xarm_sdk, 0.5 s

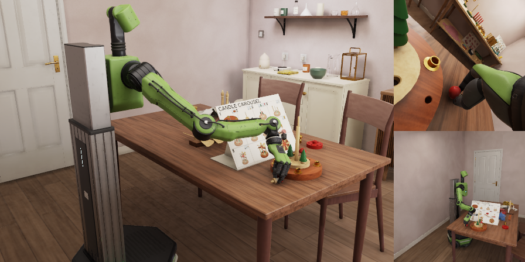R 402 -645 19, -26 5 -96, -19 -98 0, 2, tips 15 34 124, 16 58 126, 6 44 68, -10 40 60. Base. Camera -698 -1597 672, 56 77 -30, 80 -60 -2
arm.set_servo_cartesian([402.4, -644.9, 19.3, 179.9, 15.2, -10.7])
arm.set_gripper_position(21)
arm.move_thumb(15.4, 33.6, 124.4)
arm.move_index(16.2, 57.8, 125.9)
arm.move_middle(6.5, 44.1, 68.3)
arm.move_ring(-9.7, 40.3, 60.2)
base.move(0.0, 0.0, 0.0)

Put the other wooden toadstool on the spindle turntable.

arm.set_servo_cartesian([402.3, -645.0, 32.1, 179.8, 15.3, -10.8])
arm.set_gripper_position(0)
arm.move_thumb(16.2, 40.7, 122.4)
arm.move_index(17.2, 50.4, 123.7)
arm.move_middle(6.5, 44.1, 64.3)
arm.move_ring(-9.7, 41.4, 58.2)
base.move(0.1, 0.0, 0.0)
